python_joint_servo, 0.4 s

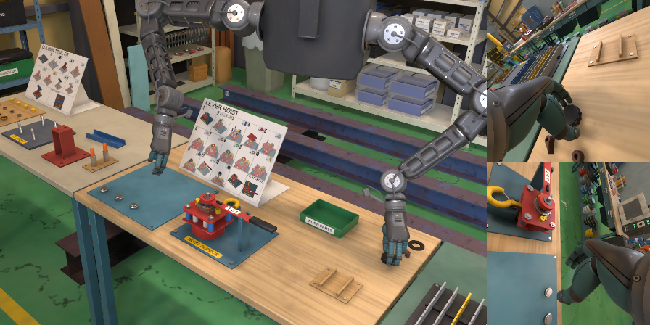R joints 27 94 -73 127 25 -38 31, 341 -419 180, -1 -41 -91, 83 50 -24, 57, tips 15 11 124, 23 83 126, 6 83 126, -10 40 66. L joints 12 67 -79 109 -15 -56 116, 300 353 15, -1 0 -100, -92 -39 1, 53, tips 15 -13 124, 24 -81 125, 6 -81 126, -10 -40 66. Torso joints 608. Base. Camera 1581 371 947, -83 -32 -46, -37 93 2
right.servo_j([0.468, 1.634, -1.266, 2.224, 0.430, -0.660, 0.533])
right.gripper.move(0.057)
right.move_thumb(0.015, 0.011, 0.124)
right.move_index(0.023, 0.083, 0.126)
right.move_middle(0.006, 0.083, 0.126)
right.move_ring(-0.010, 0.040, 0.066)
left.servo_j([0.218, 1.174, -1.382, 1.908, -0.259, -0.973, 2.019])
left.gripper.move(0.053)
left.move_thumb(0.015, -0.013, 0.124)
left.move_index(0.024, -0.081, 0.125)
left.move_middle(0.006, -0.081, 0.126)
left.move_ring(-0.010, -0.040, 0.066)
torso.move(0.608)
base.move(0.000, 0.000, 0.000)

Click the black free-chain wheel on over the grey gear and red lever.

right.move_ring(-0.010, 0.041, 0.065)
left.servo_j([0.219, 1.174, -1.382, 1.908, -0.259, -0.973, 2.018])
left.gripper.move(0.042)
left.move_thumb(0.015, -0.019, 0.124)
left.move_index(0.024, -0.075, 0.125)
left.move_middle(0.006, -0.075, 0.126)
left.move_ring(-0.010, -0.041, 0.065)
